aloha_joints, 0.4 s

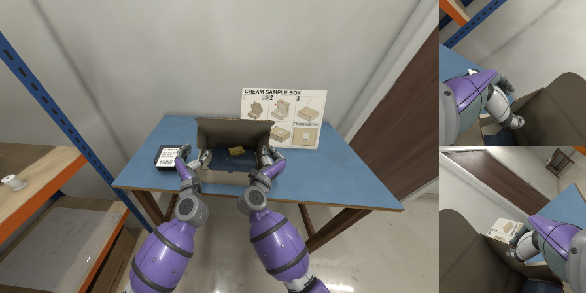R joints 27 8 -21 106 -76 -62 164, 557 -230 167, 100 -3 3, -3 -100 2, 0, tips 15 39 124, 21 51 126, 4 51 124, -13 50 122. L joints 32 7 -35 104 -65 -45 158, 574 33 168, 86 -52 1, -52 -86 -2, 62, tips 15 -8 124, 21 -86 125, 4 -85 125, -13 -86 122. Torso joints 440. Base. Head -6 41. Camera 166 -9 532, 75 -8 -65, -10 -99 0
[0.559, 0.119, -0.616, 1.818, -1.138, -0.789, 2.760, 0.65, 0.015, -0.008, 0.124, 0.021, -0.086, 0.125, 0.004, -0.085, 0.125, -0.013, -0.086, 0.122, 0.477, 0.147, -0.364, 1.852, -1.319, -1.091, 2.866, 0.00, 0.015, 0.039, 0.124, 0.021, 0.051, 0.126, 0.004, 0.051, 0.124, -0.013, 0.050, 0.122, 0.440, 0.000, 0.000, 0.000, -0.105, 0.714]

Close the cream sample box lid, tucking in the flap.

[0.546, 0.148, -0.792, 2.084, -1.079, -0.998, 2.351, 0.65, 0.015, -0.008, 0.124, 0.021, -0.087, 0.124, 0.004, -0.085, 0.125, -0.013, -0.086, 0.122, 0.480, 0.145, -0.365, 1.848, -1.310, -1.090, 2.857, 0.00, 0.017, 0.068, 0.110, 0.019, 0.032, 0.117, 0.004, 0.045, 0.121, -0.012, 0.046, 0.120, 0.440, 0.000, 0.000, 0.000, -0.102, 0.714]
